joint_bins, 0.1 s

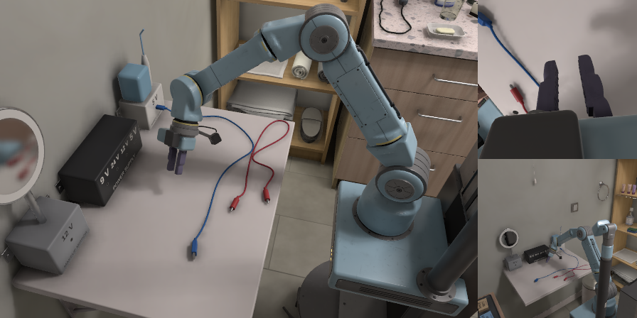R joints 11 34 19 94 15 60 -88, 603 126 78, 5 57 -82, 84 -47 -27, 21. Torso joints 483. Camera 317 729 770, 15 -69 -71, -97 -24 2

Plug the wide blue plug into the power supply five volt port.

122 132 132 124 116 141 123 76 128
